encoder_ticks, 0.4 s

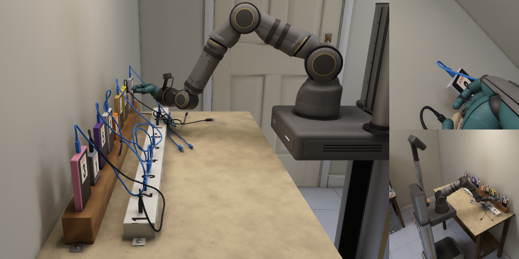R joints 17 56 5 96 23 -66 78, 652 -187 961, 100 4 3, 4 -100 -3, 9, tips 15 24 91, 14 55 91, 6 36 62. Torso joints 564. Base. Camera 473 1068 1243, -3 -94 -33, -100 3 1
2238,2683,2108,3144,2313,1298,2935,9,15,24,91,14,55,91,6,36,62,564,0,0,2048

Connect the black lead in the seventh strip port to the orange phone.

2249,2493,2017,3395,2139,1361,2852,9,14,24,91,15,54,92,6,37,62,564,0,0,2048
